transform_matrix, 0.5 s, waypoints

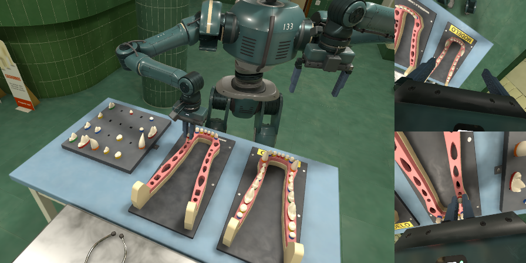R 375 -247 69, 0 0 -100, -30 -95 0, 12. L 417 101 320, 0 0 -100, 0 100 0, 110. Base. Camera 1074 -199 677, -76 -2 -64, -8 99 6
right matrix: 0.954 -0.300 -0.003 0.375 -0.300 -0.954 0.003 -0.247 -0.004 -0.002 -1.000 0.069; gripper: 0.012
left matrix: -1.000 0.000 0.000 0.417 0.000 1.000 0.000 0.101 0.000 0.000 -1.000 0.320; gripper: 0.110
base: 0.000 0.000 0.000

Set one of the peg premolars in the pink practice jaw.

right matrix: 0.954 -0.300 -0.001 0.375 -0.300 -0.954 0.006 -0.247 -0.002 -0.005 -1.000 0.060; gripper: 0.000
left matrix: -1.000 0.000 0.000 0.417 0.000 1.000 -0.001 0.100 0.000 -0.001 -1.000 0.320
